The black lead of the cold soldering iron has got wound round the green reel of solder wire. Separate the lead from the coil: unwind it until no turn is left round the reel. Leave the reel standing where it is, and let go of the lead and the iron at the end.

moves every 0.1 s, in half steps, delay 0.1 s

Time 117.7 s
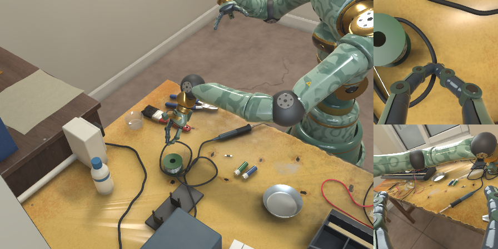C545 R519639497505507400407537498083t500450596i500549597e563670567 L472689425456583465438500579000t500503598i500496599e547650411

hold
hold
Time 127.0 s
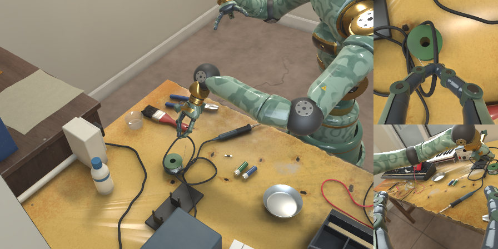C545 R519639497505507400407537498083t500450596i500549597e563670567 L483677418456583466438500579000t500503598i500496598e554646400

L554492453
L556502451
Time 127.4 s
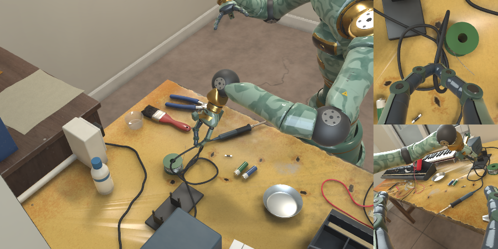C545 R519639497505507400407537498083t500450596i500549597e563670567 L494676408457584466438500579000t500503598i500497598e564644390

L550524452
L548528452502500498500
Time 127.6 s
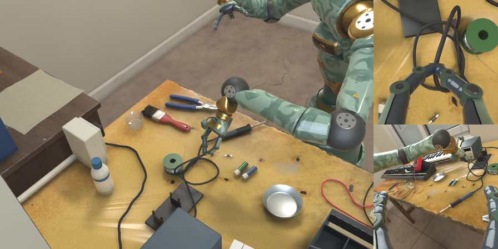C545 R519639497505507400407537498083t500450596i500549597e563670567 L499678403457584466438500579000t500503598i500497598e571644386

L544532453
L539534458
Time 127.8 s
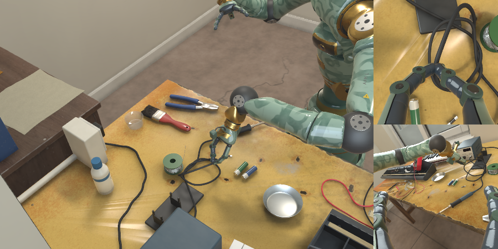C545 R519639497505507400407537498083t500450596i500549597e563670567 L504681397458584467438500579000t500503598i500497598e577643383

L534536463
L527536469
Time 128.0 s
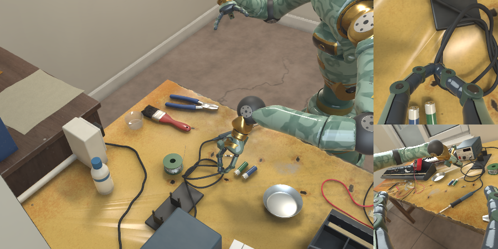C545 R519639497505507400407537498083t500450596i500549597e562670567 L508685393458584467438500579000t500503598i500497598e582641381

L519536472
L516532475t500488492i500518488
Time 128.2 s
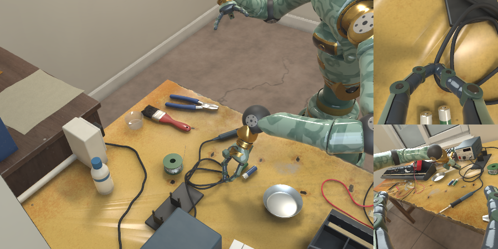C545 R519639497505507400407537498083t500450596i500549597e562670567 L511689390458585467438500579000t500503598i500497598e585641379

L513528481t500503497i500500496
L508516490t500513499i500488499
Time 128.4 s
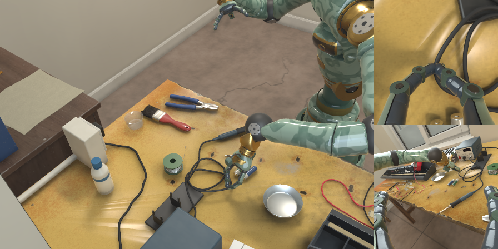C545 R519639497505507400407537498083t500450596i500549597e562670567 L512693387458584467438500579000t500504598i500497598e587641379

Lt500514499i500485499
Lt500512500
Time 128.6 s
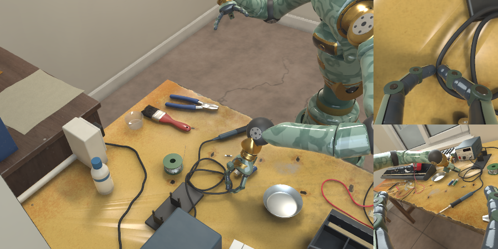C545 R519639497505507400407537498083t500450596i500549597e562670567 L512695386458585467438500579006t500510596i500493596e588641379

Lt500505500i500493500
hold
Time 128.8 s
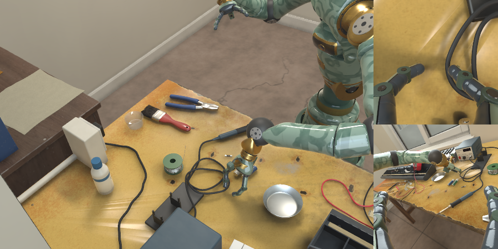C545 R519639497505507400407537498083t500450596i500549597e562670567 L512695386458585467438500579023t500518596i500484596e588641379

hold
L500498502
L501496504
hold
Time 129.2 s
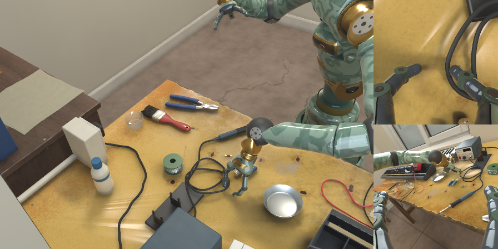C545 R519639497505507400407537498083t500450596i500549597e562670567 L512695386458585467438500579025t500518596i500483596e588641379

L500498502
hold
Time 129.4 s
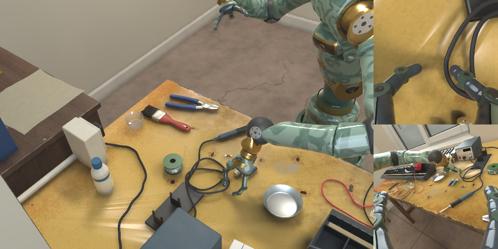C545 R519639497505507400407537498083t500450596i500549597e562670567 L512694387458585467438500579025t500518596i500483596e587641379

hold
L502480502
L502462502t500506500i500494500
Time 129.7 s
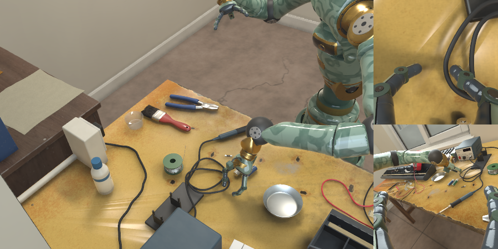C545 R519639497505507400407537498083t500450596i500549597e562670567 L512694387458584467438500579025t500518596i500483596e587641379

L502442502t500518500i500482500
L503430504500502500500
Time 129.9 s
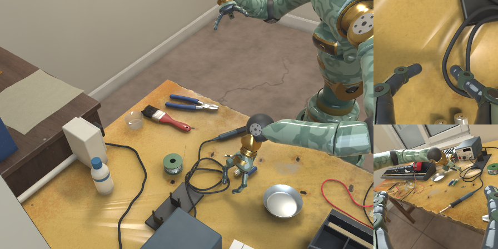C545 R519639497505507400407537498083t500450596i500549597e562670567 L512691387458584467438500579026t500519597i500482596e588640379

L503422506497510505500
L502420510494520511500
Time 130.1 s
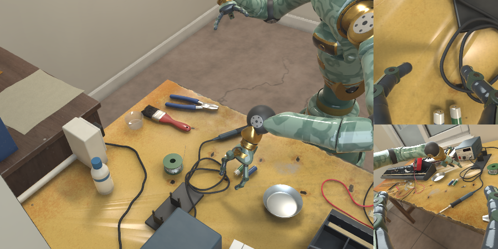C545 R519639497505507400407537498083t500450596i500549597e562670567 L512684387458584467439500579051t500532597i500470597e589637378

L502426512492524514500t500501500i500498500
L502434510492522514500
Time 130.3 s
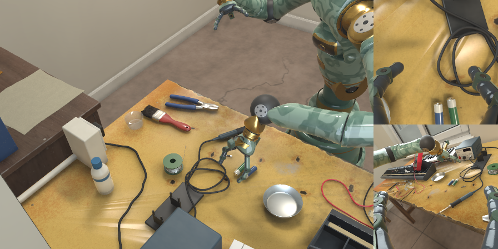C545 R519639497505507400407537498083t500450596i500549597e562670567 L512677387454583468442500582058t500535597i500466597e591634377

L501450508494516509500
L503464506495510507500
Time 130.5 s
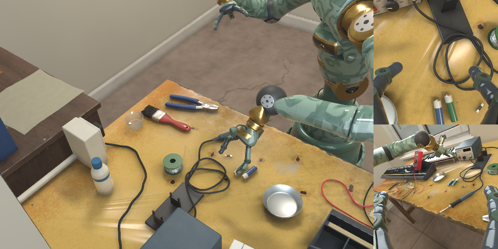C545 R519639497505507400407537498083t500450596i500549597e562670567 L512668389446579470451499587060t500536597i500465597e593631376

L503482504
hold
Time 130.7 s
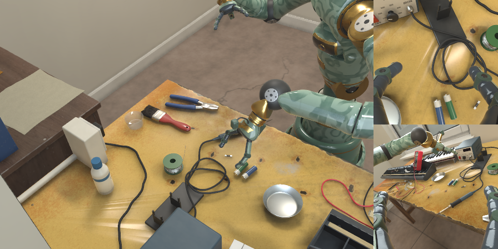C545 R519639497505507400407537498083t500450596i500549597e562670567 L512664389443577471455500589060t500536597i500465597e594630376

L502498502500502500500
L502498502
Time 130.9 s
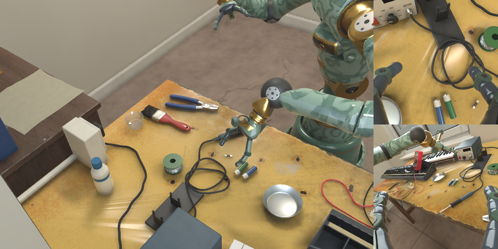C545 R519639497505507400407537498083t500450596i500549597e562670567 L512664390442576471455500590060t500536597i500465597e595630376

hold
hold
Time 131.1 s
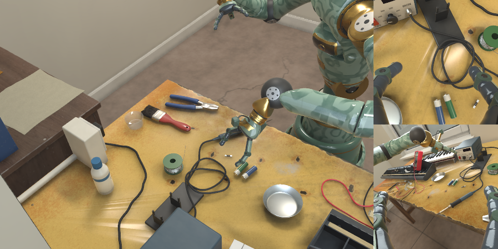C545 R519639497505507400407537498083t500450596i500549597e562670567 L512664390442577472456500590060t500536597i500465597e595629376

hold
hold
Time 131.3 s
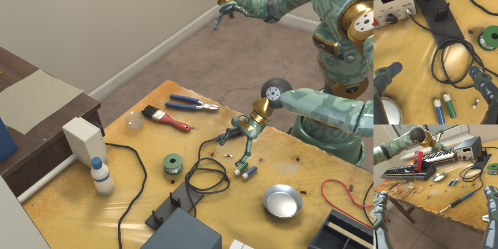C545 R519639497505507400407537498083t500450596i500549597e562670567 L512664390442577472456500590060t500536597i500465597e595629376

hold
hold
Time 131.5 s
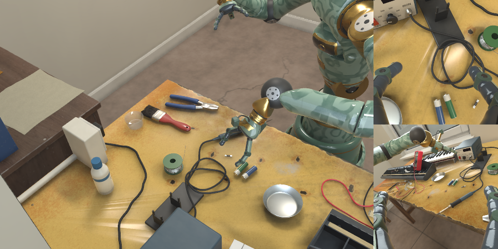C545 R519639497505507400407537498083t500450596i500549597e562670567 L512664390442577472456500590060t500536597i500465597e595629376

hold
hold
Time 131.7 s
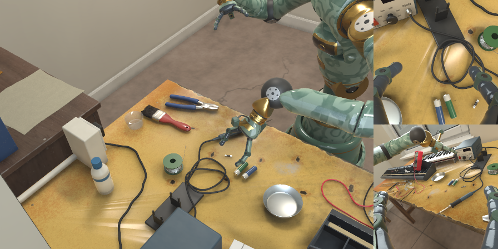C545 R519639497505507400407537498083t500450596i500549597e562670567 L512664390442577472456500590060t500536597i500465597e595629376

done
